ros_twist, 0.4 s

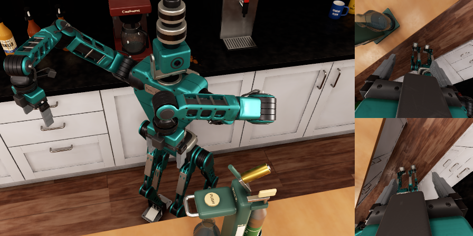R 483 -226 1274, 0 0 -100, 0 -100 0, 94. L 381 226 1274, 0 0 -100, 0 -100 0, 94. Camera 893 601 2093, -58 -38 -72, -55 83 1

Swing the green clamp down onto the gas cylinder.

right_twist: {linear: {x: 0.000, y: 0.000, z: 0.000}, angular: {x: 0.00, y: 0.00, z: 0.00}}
right_gripper: {position: 0.094}
left_twist: {linear: {x: -0.013, y: 0.045, z: 0.022}, angular: {x: -0.01, y: -0.27, z: 0.15}}
left_gripper: {position: 0.051}
